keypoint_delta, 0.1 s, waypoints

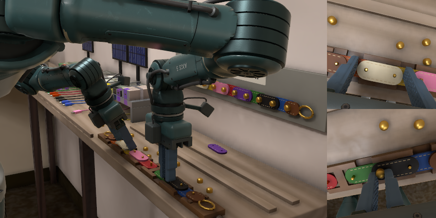R 8 338 762, 0 100 0, 50 0 -87, 12. L -102 340 973, 40 89 23, 49 0 -87, 71. Base. Camera 359, 0 25 97, 100 0 0

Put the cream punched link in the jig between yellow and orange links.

R501504500504500488492500508 L501501500498499504502499496 B500500500
